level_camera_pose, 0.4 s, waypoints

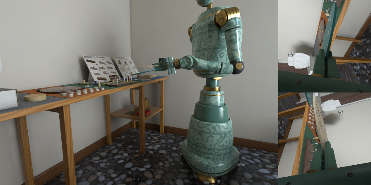R 124 19 1477, -83 6 -55, -6 -100 -2, 3. L 114 40 1169, -95 22 22, 21 97 -7, 3. Base. Camera 983, 0 17 99, 100 2 0
R531505619417506445494400498003 L528510542405522522521597493003 B500500500

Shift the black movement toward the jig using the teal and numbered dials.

R531505619417506445495400498000 L536533537417549527545587482000
